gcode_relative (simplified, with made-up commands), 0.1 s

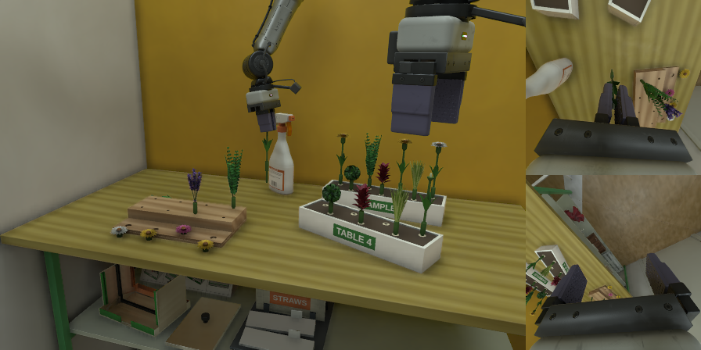R 605 57 387, 0 0 -100, 0 -100 0, 94. L 35 486 255, 21 3 -98, 12 -99 0, 9. Base. Camera 753 -421 454, -60 74 -28, 78 63 1

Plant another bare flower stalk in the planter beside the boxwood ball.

T2 G91 G1 X21.6 Y5.1 Z2.1 A0.0 B0.0 C0.0 S0.3
